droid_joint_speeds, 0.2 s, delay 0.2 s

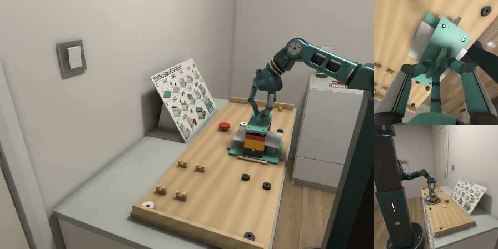R joints 111 12 95 16 -65 157, -52 -429 165, -2 -8 -100, -2 100 -8, 17, tips 0 -13 154, 16 9 153, -16 9 152. Torso joints 841. Base. Camera 865 -305 528, -83 -38 -42, -41 91 -1

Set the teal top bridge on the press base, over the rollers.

[0.00, 0.00, -0.02, 0.00, 0.03, -0.01, 0.98, 0.000, 0.000, 0.000, 0.000, 0.000, 0.000, 0.000, 0.000, 0.000, 0.000, 0.000, 0.000, 0.00]
